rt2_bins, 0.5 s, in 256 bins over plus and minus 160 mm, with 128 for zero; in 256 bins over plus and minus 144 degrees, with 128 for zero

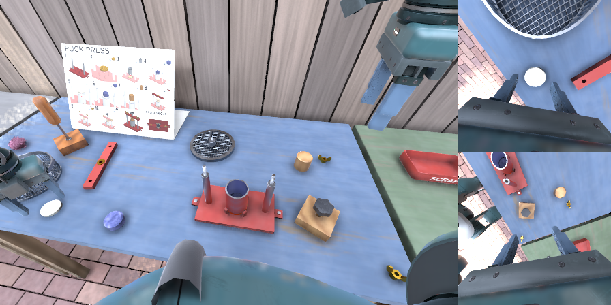R 336 -296 1156, 0 -1 -100, 87 -49 0, 68. L 455 404 889, -1 0 -100, 50 -87 0, 66. Base. Camera 109 -15 1328, 70 -13 -71, -18 -98 0

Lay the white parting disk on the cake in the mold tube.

0 128 128 128 128 128 128 96 128 128 112 128 128 128 103 128 128 128
